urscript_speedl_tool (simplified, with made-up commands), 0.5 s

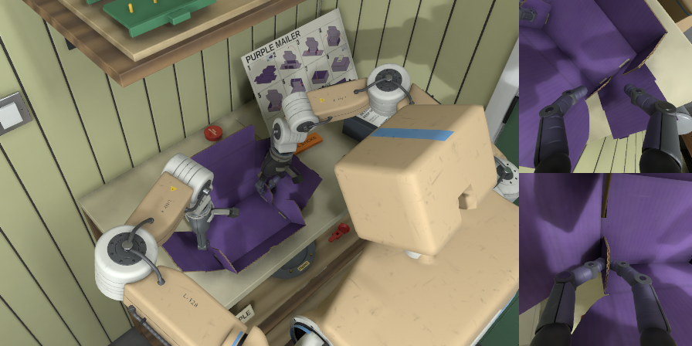R 17 1003 856, -23 97 5, -75 -15 -65, 0, tips 0 -7 144, 0 6 145. L -128 935 675, 4 95 31, -4 31 -95, 55, tips 0 36 146, 0 -36 147. Base. Camera 1053, 0 74 67, 100 0 0

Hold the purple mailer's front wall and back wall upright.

right: speedl(in_tool([-0.001, 0.001, 0.000, 0.00, 0.00, 0.00]), a=5)
right: rq_move(255)
right: set_thumb([0.000, 0.000, 0.000])
right: set_index([0.000, 0.000, 0.000])
left: speedl(in_tool([-0.062, 0.042, 0.024, 0.14, 0.99, -1.22]), a=5)
left: rq_move(143)
left: set_thumb([0.000, 0.000, 0.000])
left: set_index([0.000, 0.000, 0.000])
set_base([0.000, 0.000, 0.000])
